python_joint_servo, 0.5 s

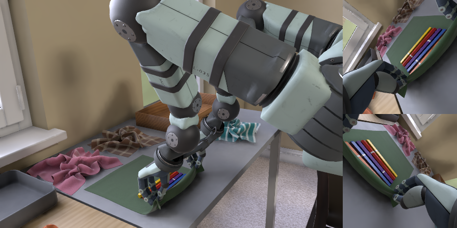R joints 113 6 51 119 58 27 18, 440 -48 778, -7 0 -100, 100 1 -7, 0, tips 13 36 102, 19 46 104, 4 44 104, -10 41 102. L joints 123 16 34 128 41 31 8, 435 138 780, -7 1 -100, -100 0 7, 0, tips 14 -38 102, 20 -47 105, 4 -44 103, -10 -42 102. Torso joints 645. Base. Camera 13 657 1223, 55 -77 -33, -82 -57 -4
right.servo_j([1.975, 0.106, 0.896, 2.070, 1.016, 0.475, 0.311])
right.gripper.move(0.000)
right.move_thumb(0.013, 0.036, 0.102)
right.move_index(0.019, 0.046, 0.104)
right.move_middle(0.004, 0.044, 0.104)
right.move_ring(-0.010, 0.041, 0.102)
left.servo_j([2.142, 0.273, 0.593, 2.236, 0.719, 0.548, 0.140])
left.gripper.move(0.000)
left.move_thumb(0.014, -0.038, 0.102)
left.move_index(0.020, -0.047, 0.105)
left.move_middle(0.004, -0.044, 0.103)
left.move_ring(-0.010, -0.042, 0.102)
torso.move(0.645)
base.move(0.000, 0.000, 0.000)

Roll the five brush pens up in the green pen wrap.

right.servo_j([1.998, 0.163, 0.921, 1.944, 0.958, 0.258, 0.132])
right.move_thumb(0.015, 0.052, 0.094)
right.move_index(0.017, 0.034, 0.099)
right.move_middle(0.003, 0.041, 0.102)
left.servo_j([2.179, 0.311, 0.610, 2.104, 0.685, 0.276, 0.010])
left.move_thumb(0.017, -0.059, 0.090)
left.move_index(0.017, -0.031, 0.098)
left.move_middle(0.004, -0.040, 0.101)
